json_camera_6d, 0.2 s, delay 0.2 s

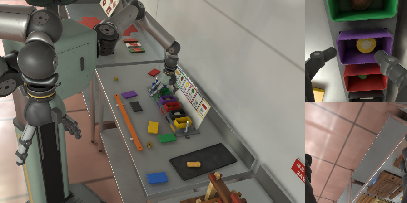R -259 104 757, -11 81 58, 63 -40 67, 126, tips 0 -75 145, 23 74 147, 0 74 147, -23 74 147. L 83 -43 1830, -11 80 59, 98 -3 22, 54, tips 0 36 145, 23 -102 130, 0 -36 147, -23 -100 132. Base. Camera 1101, 11 -81 -58
{"right": {"position": [-0.259, 0.104, 0.757], "rotation": [-0.769, -0.439, 0.466, 0.630, -0.396, 0.667], "gripper": 0.126, "thumb": [0.000, -0.075, 0.145], "index": [0.023, 0.074, 0.147], "middle": [0.000, 0.074, 0.147], "ring": [-0.023, 0.074, 0.147]}, "left": {"position": [0.083, -0.043, 1.830], "rotation": [-0.193, -0.595, 0.780, 0.976, -0.031, 0.217], "gripper": 0.054, "thumb": [0.000, 0.036, 0.145], "index": [0.023, -0.102, 0.130], "middle": [0.000, -0.036, 0.147], "ring": [-0.023, -0.100, 0.132]}, "base": [0.000, 0.000, 0.000]}

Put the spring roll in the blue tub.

{"right": {"position": [-0.259, 0.104, 0.757], "rotation": [-0.769, -0.439, 0.466, 0.631, -0.397, 0.667], "gripper": 0.126, "thumb": [0.000, -0.075, 0.145], "index": [0.023, 0.074, 0.147], "middle": [0.000, 0.074, 0.147], "ring": [-0.023, 0.074, 0.147]}, "left": {"position": [0.074, -0.044, 1.830], "rotation": [-0.301, -0.589, 0.750, 0.948, -0.095, 0.305], "gripper": 0.089, "thumb": [0.000, 0.055, 0.145], "index": [0.023, -0.102, 0.130], "middle": [0.000, -0.053, 0.147], "ring": [-0.023, -0.102, 0.129]}, "base": [0.000, 0.000, 0.000]}
